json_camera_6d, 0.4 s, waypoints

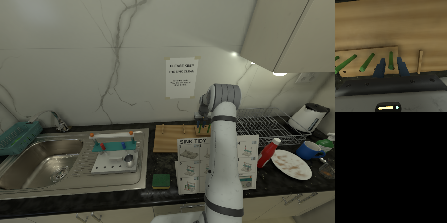R 240 109 941, 0 79 61, -100 0 0, 30. Base. Camera 1634, 0 -80 -61
{"arm": {"position": [0.240, 0.109, 0.941], "rotation": [-0.002, 0.607, -0.795, -1.000, 0.000, 0.003], "gripper": 0.030}, "base": [0.000, 0.000, 0.000]}

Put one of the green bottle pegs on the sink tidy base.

{"arm": {"position": [0.240, 0.108, 0.941], "rotation": [-0.002, 0.608, -0.794, -1.000, 0.000, 0.003], "gripper": 0.000}, "base": [0.000, 0.000, 0.000]}
